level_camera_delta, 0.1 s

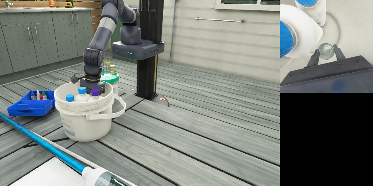R -213 438 790, -10 99 -5, -84 -6 55, 49. Camera 527, 1 43 91, 100 -2 0

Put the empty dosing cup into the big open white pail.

R500513500500500500497
